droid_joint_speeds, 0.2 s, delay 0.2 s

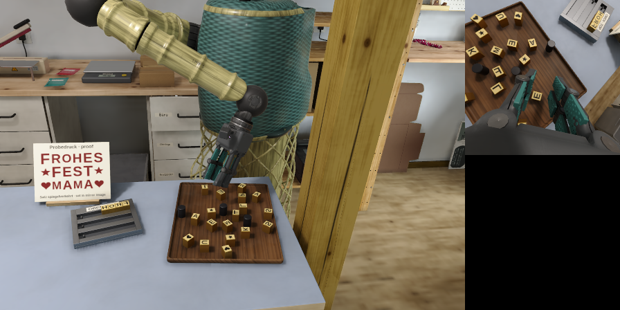R joints 111 -1 69 122 -102 -85 -37, 507 173 923, 47 -17 -87, -34 -94 0, 34. Torso joints 630. Base. Camera 1269 607 1460, -79 -40 -47, -48 88 4

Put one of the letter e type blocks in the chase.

[0.00, 0.00, 0.00, 0.00, 0.00, 0.00, 0.00, 0.69, 0.000, 0.000, 0.000, 0.00]
